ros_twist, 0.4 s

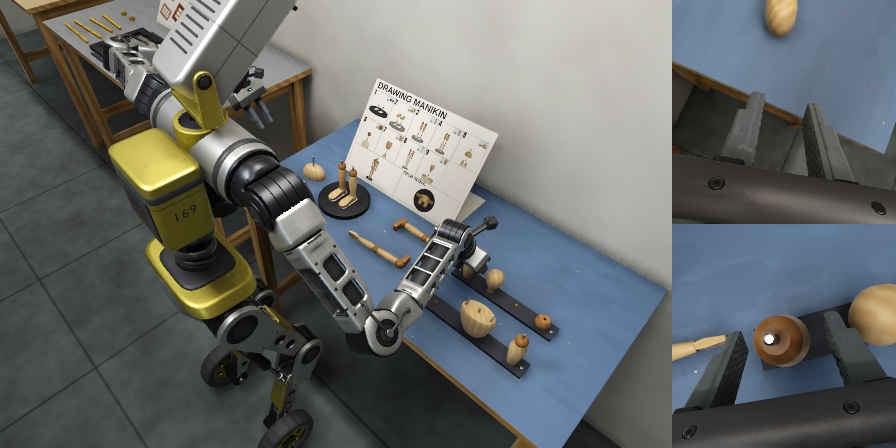R 482 -389 66, 54 -1 -84, -2 -100 0, 62. L 383 352 155, 16 -56 -82, -97 -26 -1, 31. Base. Camera -257 -738 979, 45 53 -72, 75 -66 -1

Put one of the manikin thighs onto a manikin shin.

right_twist: {linear: {x: 0.000, y: -0.002, z: 0.001}, angular: {x: 0.00, y: 0.00, z: 0.00}}
right_gripper: {position: 0.026}
left_twist: {linear: {x: 0.000, y: 0.000, z: 0.000}, angular: {x: 0.00, y: 0.00, z: 0.00}}
left_gripper: {position: 0.031}
cmd_vel: {linear: {x: 0.000, y: 0.000}, angular: {z: 0.000}}
